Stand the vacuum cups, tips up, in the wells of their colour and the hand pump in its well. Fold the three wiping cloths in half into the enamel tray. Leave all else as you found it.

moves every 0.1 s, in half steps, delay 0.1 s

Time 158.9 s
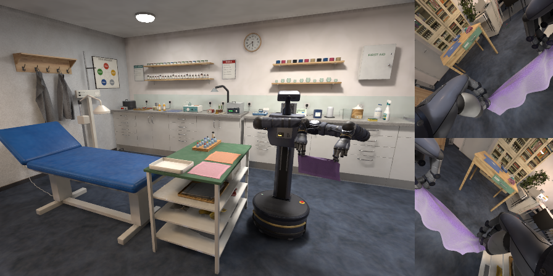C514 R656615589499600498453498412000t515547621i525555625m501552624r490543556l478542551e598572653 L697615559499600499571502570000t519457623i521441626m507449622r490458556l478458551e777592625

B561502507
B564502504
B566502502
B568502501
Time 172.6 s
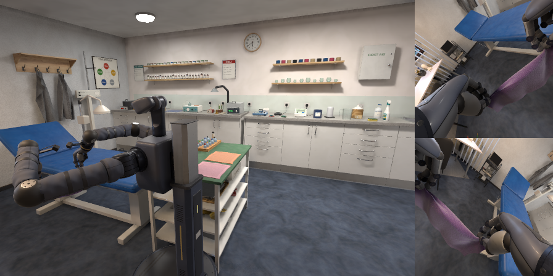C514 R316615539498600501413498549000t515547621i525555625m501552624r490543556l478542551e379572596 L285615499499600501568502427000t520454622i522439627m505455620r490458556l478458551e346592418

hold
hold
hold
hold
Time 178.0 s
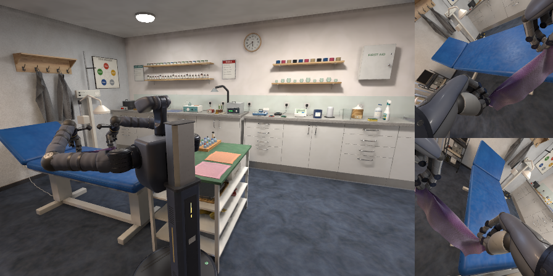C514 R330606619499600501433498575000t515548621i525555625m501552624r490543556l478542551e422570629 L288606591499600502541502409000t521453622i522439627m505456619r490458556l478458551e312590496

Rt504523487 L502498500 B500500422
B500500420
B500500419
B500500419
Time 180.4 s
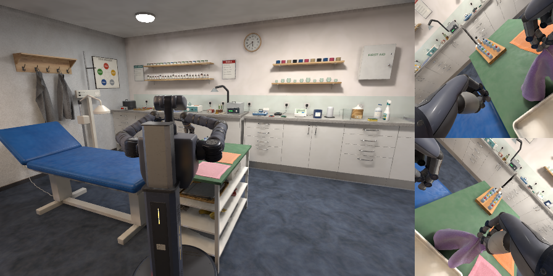C514 R459606673500600502520498598000t515549621i525555625m501552624r490543556l478542551e522570605 L411606689501600502451502413000t516439616i524451623m505458618r490457556l478458551e350590613

Lt501495498i497506497m500498502r500499498l500499499
Lt500503502i498502498m500495503l500499498
Lt499510506i499498500m500491504r500499498
Lt498515507i501497501m500489505l501500500
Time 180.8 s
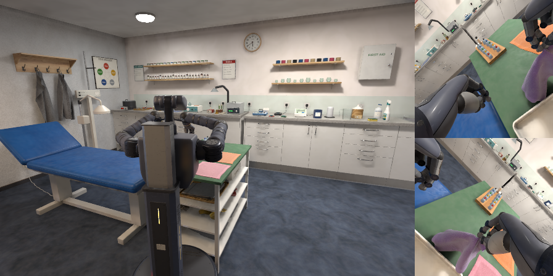C514 R459606673500600502520498598000t515549621i525555625m501552624r490543556l478542551e522570605 L412606689501600502451502413000t516440617i524450623m505457619r490456555l478457549e350590613

Lt498515506r500501502l501501502
Lm500490504r500502504l501502504
Lt497515505i501499501r500502504l501502504
Lr500501503l501501503
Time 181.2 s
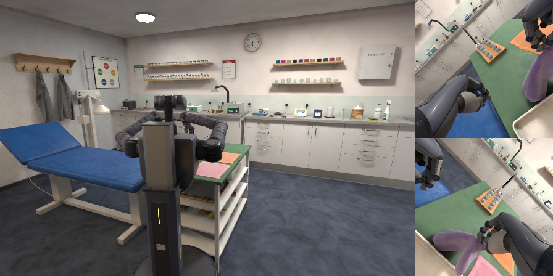C514 R459606673500600502520498598000t515549621i525555625m501552624r490543556l478542551e522570605 L412606689501600502451502413000t516441618i525448624m505455619r490457556l478459551e350590613

Li501498501r500500502
Lt496514504l500500501
Li501498501r500500501l500500501
Lm499491505
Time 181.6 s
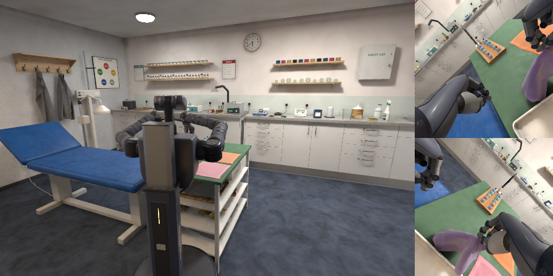C514 R459606673500600502520498598000t515549621i525555625m501552624r490543556l478542551e522570605 L412606689501600502451502413000t516442618i526448624m505454619r490458560l479460554e350590613

Lt495513505i501497502
hold
Lt495513504i501497501
hold
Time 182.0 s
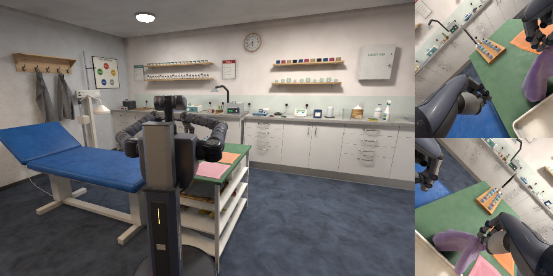C514 R459606673500600502520498598000t515549621i525555625m501552624r490543556l478542551e522570605 L412606689501600502451502413000t516444617i526448625m505454619r490458560l478460554e350590613

Lt495513504i502497501
hold
hold
Lt494516505i501499501m500492505r500502506l501501505
Lt494517505i501499501m499492505r500501503l500501503
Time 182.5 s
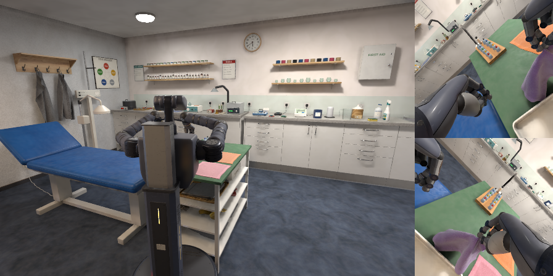C514 R459606673500600502520498598000t515549621i525555625m501552624r490543556l478542551e522570605 L412606689501600502451502413000t516448618i528446626m504452620r490458560l478460555e350590613

R500494502t503518491i496486494m504490494 L498500500t495516504i500496501m499490504r500500502
R497484504502500500500t503514493i497488495m504491495 L494500501500502500500i499496500r500500502l500500502
R497472506504500499500t502511495i497489496m503492496 L490500501500506500500t500507500i499494499m500494500
R495466507506500499500t501509496i497490496m501492496 L488498500500506500500t501502501i500495500m501498500
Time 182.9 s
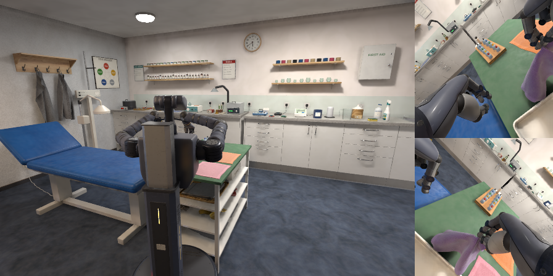C514 R459604673500600503520497598000t516550621i525556626m504553625r490543556l478542551e521570605 L411606690501600502450502413007t511465623i527445627m503442625r490460565l478461559e350590613

R495462507506500499500t501508497 L486498502498506502500t502505501i499492499m501495500
R497462508504500499500t500507497i498492497m501493496 L486500502498506502500t502502501i498497499m501498500
R494464511504500499500t499506497i498492497 L488500502500506500500t502506500i498494499m501494500
R490468513506500499500t499506498i498492497 L486500502500508500500t501502500i498498499m501498500
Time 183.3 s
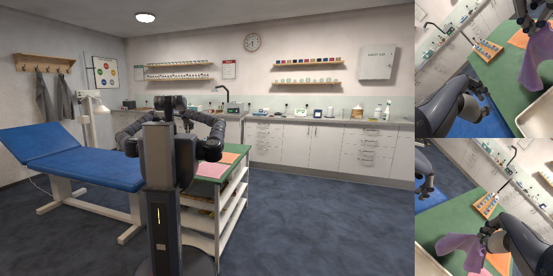C514 R458595676501600507520493598000t518550621i525555626m505554625r490543556l478542551e519566604 L408606690500600501446501416017t513469623i526438626m505437625r490460566l478461560e349590612

R484470514508500499500t499505498 L481500504500508500500t501506500i499494499m501494500
R482474518510500499500 L477500503500508500500t501502501i499498500m501498500
R477480519512500498500 L475500505500508500500t501506501i500494500m501494500
R475486521515500496500 L475500505500508500500t501502500i500498500m500498500
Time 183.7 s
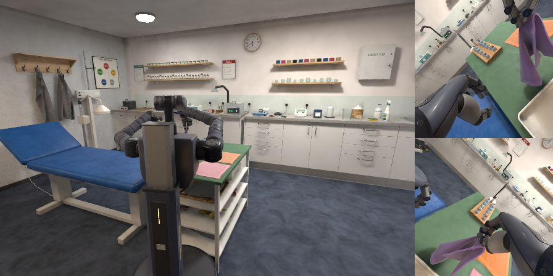C514 R454589679502599513520486597000t518550621i525555626m506554625r490543556l478542551e514563604 L403606691500600501441501419027t514474624i524432625m506432625r490460566l478461560e348590612

R471490522514500498500 L477502505500508500500t501506500i500494500m500494500
R471494522514500498500 L477502507500508500500t500501500i500499500m500499500
R471494522514500498500e466494500 L477500507500508502500t500506500i500494500m500494500
R471494522512500498500i497492497 L477500505500508502500t500501500i500499500m500499500
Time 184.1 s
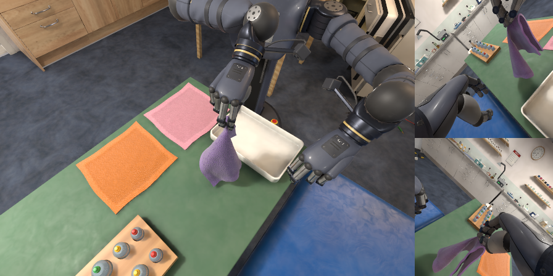C556 R516598326488597479452476416000t518550621i525555626m506554625r490543556l478542551e484573421 L561617303499600500585501553036t515478624i524428625m506428625r490460566l478461560e634601365

R521494470489500506500 L520500488500508500500t500506500i500494500m500494500
R521494470487500506500m500494497 L520502486500508500500t500501500i500499500m500499500
R517496472489500506500i498492497 L518502488500508500500t500506500i500495500m500495500
R514496477491500506500 L515500491500506500500
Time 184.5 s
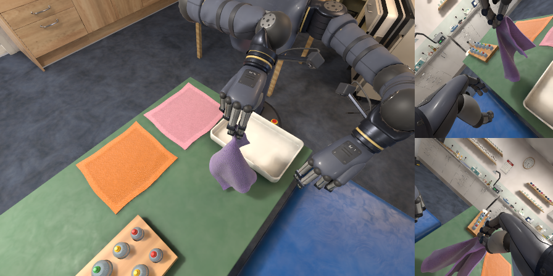C556 R520596318483594471454466418000t518550621i524556626m506554625r490543556l478542551e492573419 L565617300500600500588500548045t515483624i524423625m506423625r490460566l478461560e634600365

R510496486492500503500 L511500494500504500500
hold
R500500500
hold
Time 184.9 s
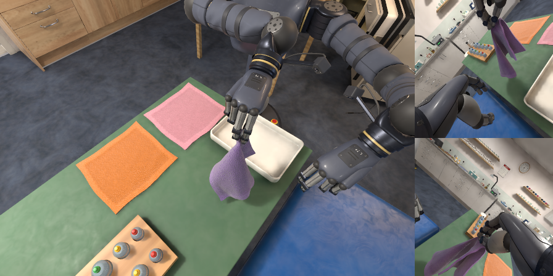C556 R522596316481593467454462420000t518550621i524556626m506554625r490543556l478542551e496574418 L567617299500600500589500546052t515487624i524420625m506420625r490460566l478461560e634600365

hold
hold
hold
hold
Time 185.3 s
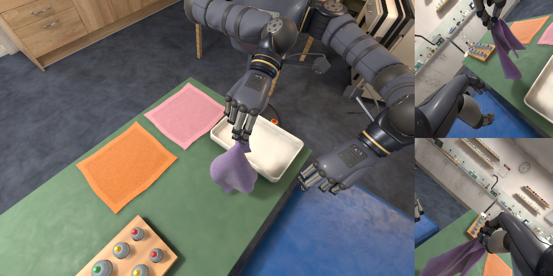C556 R522596316481593467454462420000t518550621i524556626m506554625r490543556l478542551e496574417 L567617299500600500589500546052t515487624i524420625m506420625r490460566l478461560e634600365

hold
hold
hold
hold
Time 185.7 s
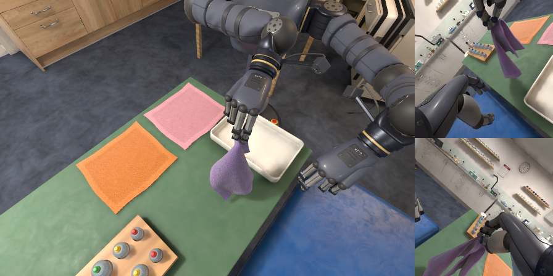C556 R522596316481593467454462420000t518550621i524556626m506554625r490543556l478542551e496574417 L567617299500600500589500546052t515487624i524420625m506420625r490460566l478461560e634600365

hold
hold
hold
hold
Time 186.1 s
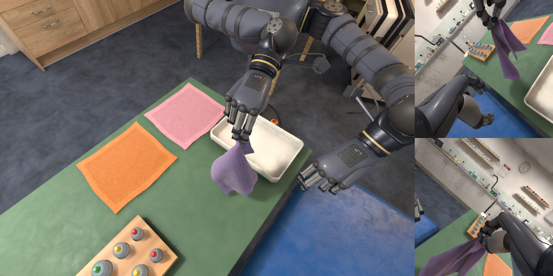C556 R522596316481593467454462420000t518550621i524556626m506554625r490543556l478542551e496574417 L567617299500600500589500546052t515487624i524420625m506420625r490460566l478461560e634600365

hold
hold
hold
hold
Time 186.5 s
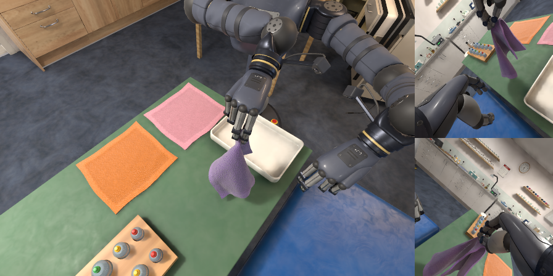C556 R522596316481593467454462420000t518550621i524556626m506554625r490543556l478542551e496574417 L567617299500600500589500546052t515487624i524420625m506420625r490460566l478461560e634600365

hold
hold
hold
hold
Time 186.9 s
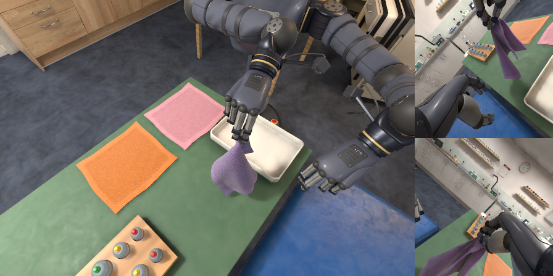C556 R522596316481593467454462420000t518550621i524556626m506554625r490543556l478542551e496574417 L567617299500600500589500546052t515487624i524420625m506420625r490460566l478461560e634600365

hold
hold
hold
hold
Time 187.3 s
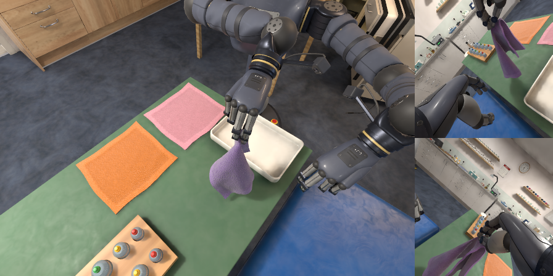C556 R522596316481593467454462420000t518550621i524556626m506554625r490543556l478542551e496574417 L567617299500600500589500546052t515487624i524420625m506420625r490460566l478461560e634600365

hold
hold
hold
hold
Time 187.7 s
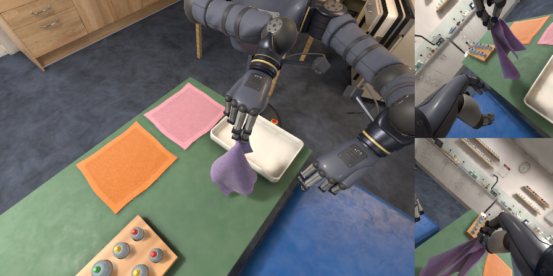C556 R522596316481593467454462420000t518550621i524556626m506554625r490543556l478542551e496574417 L567617299500600500589500546052t515487624i524420625m506420625r490460566l478461560e634600365

hold
hold
hold
hold
